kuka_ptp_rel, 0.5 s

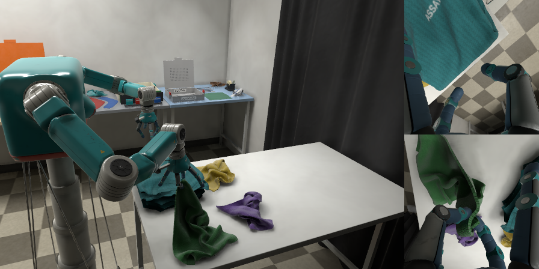R joints 34 54 -39 111 56 -92 -11, 435 -303 1013, 15 -1 -99, 48 87 7, 2, tips 0 -9 120, 85 0 117, 0 7 119, -76 0 122. L joints 53 42 -59 110 68 -95 73, 396 166 1028, 0 -1 -100, -100 -3 0, 40, tips 0 27 123, 95 0 110, 0 -26 123, -94 0 111. Torso joints 625. Base. Camera 168 -1213 1615, 32 86 -39, 94 -34 3

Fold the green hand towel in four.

R: PTP_REL {A1 2.42, A2 3.16, A3 9.27, A4 6.54, A5 2.75, A6 -4.10, A7 15.15}
R: GRIP(0.1)
L: PTP_REL {A1 -0.01, A2 0.02, A3 0.01, A4 -0.04, A5 0.01, A6 0.03, A7 -0.05}
